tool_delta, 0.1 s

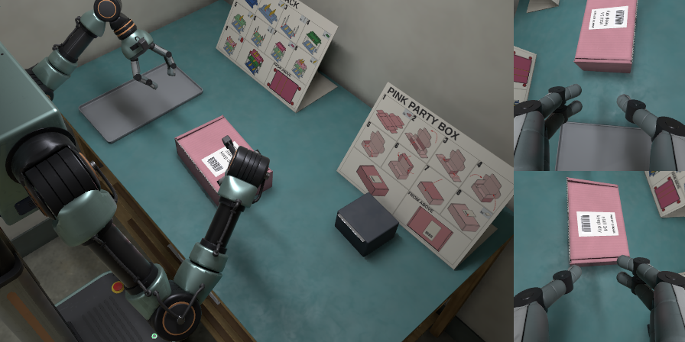R -41 1026 807, -10 80 59, 83 -26 49, 44, tips 0 -31 146, 12 30 147, -12 29 146. L -270 1027 1145, 52 80 -29, -74 26 -62, 43, tips 0 31 145, 12 -30 147, -12 -29 147. Base. Camera 1231, 0 79 62, 100 0 0

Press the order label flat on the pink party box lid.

done
